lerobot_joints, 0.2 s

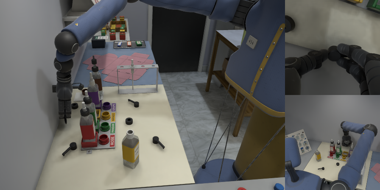R joints 103 23 -124 73 -61 10 49, 990 -209 62, 17 -4 -99, -4 100 -5, 15, tips 0 -18 175, 15 18 177, -15 19 177. Torso joints 687. Base. Camera 848 684 710, -22 -80 -55, -96 26 0
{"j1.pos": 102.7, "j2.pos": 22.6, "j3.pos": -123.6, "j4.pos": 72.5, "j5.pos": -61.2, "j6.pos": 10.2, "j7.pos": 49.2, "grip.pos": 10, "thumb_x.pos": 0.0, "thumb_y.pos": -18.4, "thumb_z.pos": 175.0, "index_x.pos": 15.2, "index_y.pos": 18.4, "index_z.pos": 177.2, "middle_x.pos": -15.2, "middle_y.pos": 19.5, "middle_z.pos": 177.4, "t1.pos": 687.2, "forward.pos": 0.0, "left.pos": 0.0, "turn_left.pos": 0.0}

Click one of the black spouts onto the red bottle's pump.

{"j1.pos": 107.1, "j2.pos": 22.2, "j3.pos": -123.2, "j4.pos": 75.1, "j5.pos": -63.8, "j6.pos": 13.1, "j7.pos": 47.3, "grip.pos": 0, "thumb_x.pos": 0.0, "thumb_y.pos": 8.6, "thumb_z.pos": 161.1, "index_x.pos": 15.2, "index_y.pos": -4.3, "index_z.pos": 167.5, "middle_x.pos": -15.2, "middle_y.pos": -4.3, "middle_z.pos": 167.6, "t1.pos": 686.8, "forward.pos": 0.0, "left.pos": 0.0, "turn_left.pos": 0.0}
